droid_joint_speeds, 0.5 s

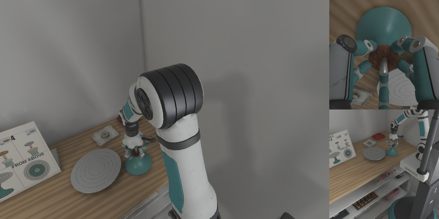R joints 4 16 122 0 42 -81, 492 -33 109, 0 0 -100, 23 97 0, 49, tips 0 -33 146, 31 -10 146, 19 26 146, -19 26 146, -31 -10 146. Torso joints 702. Base. Camera 11 136 799, 62 -46 -64, -59 -81 0

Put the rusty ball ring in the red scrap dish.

[0.00, -0.07, -0.01, 0.00, 0.08, 0.00, 0.79, 0.000, 0.000, 0.000, 0.000, 0.000, 0.000, 0.000, 0.000, 0.000, 0.000, 0.000, 0.000, 0.000, 0.000, 0.000, 0.000, 0.000, 0.000, 0.000]
